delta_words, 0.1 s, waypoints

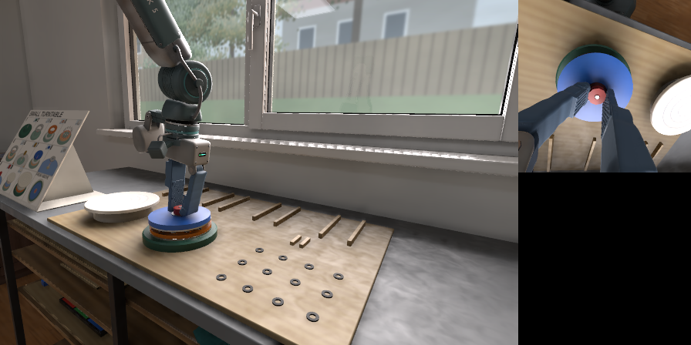R -166 179 538, -11 99 9, -82 -14 56, 25. Camera 251, 1 19 98, 100 -3 0

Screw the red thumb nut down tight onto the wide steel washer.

R left 1 near 1 cw 7 close 11
